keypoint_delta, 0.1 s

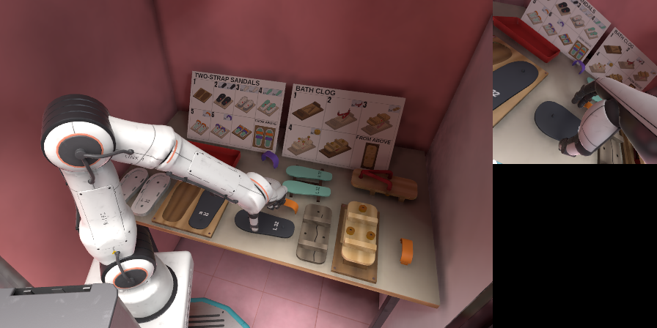R 14 841 657, 0 100 1, 32 -1 95, 94, tips 21 9 177, 34 124 178, 9 124 178, -14 58 93, -31 56 85. Base. Camera 902, -3 68 73, 100 4 0

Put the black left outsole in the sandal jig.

R499511500501500495504500503t500500500i500500500m500500500r499500500l500500500 B500500500
